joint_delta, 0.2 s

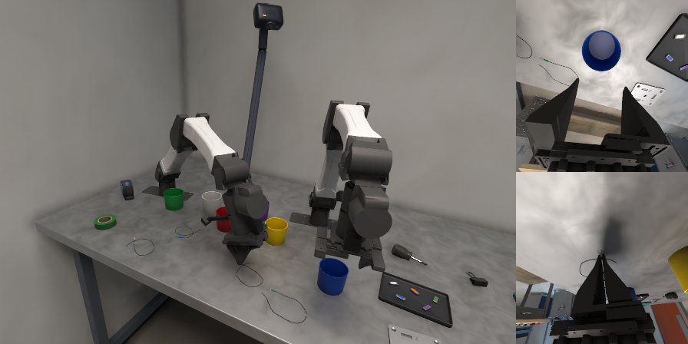R joints 53 48 61 53 81 -25, 358 107 13, 6 34 -94, -98 18 0, 3. L joints -9 22 79 77 89 -9, 393 357 115, 3 -1 -100, 0 100 -1, 75. Camera 919 284 507, -90 -23 -37, -27 96 6

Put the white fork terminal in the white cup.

R500500498504500500497
